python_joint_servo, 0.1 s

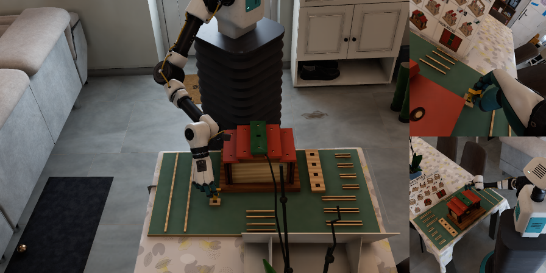R joints -6 46 82 25 -45 52, 412 -570 83, 12 12 -99, 73 -69 0, 5, tips 15 37 124, 24 57 125, 6 57 125, -9 40 59, -21 39 53. Torso joints 440. Base. Camera 1234 -1194 1254, -60 45 -66, 66 75 -9
arm.servo_j([-0.106, 0.805, 1.431, 0.439, -0.786, 0.901])
arm.gripper.move(0.005)
arm.move_thumb(0.015, 0.037, 0.124)
arm.move_index(0.024, 0.057, 0.125)
arm.move_middle(0.006, 0.057, 0.125)
arm.move_ring(-0.009, 0.040, 0.059)
arm.move_little(-0.021, 0.039, 0.053)
torso.move(0.440)
base.move(0.000, 0.000, 0.000)

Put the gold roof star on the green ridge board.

arm.servo_j([-0.114, 0.817, 1.444, 0.446, -0.791, 0.910])
arm.gripper.move(0.000)
arm.move_thumb(0.017, 0.051, 0.119)
arm.move_index(0.022, 0.050, 0.123)
arm.move_middle(0.006, 0.051, 0.123)
arm.move_ring(-0.010, 0.041, 0.057)
arm.move_little(-0.021, 0.040, 0.052)
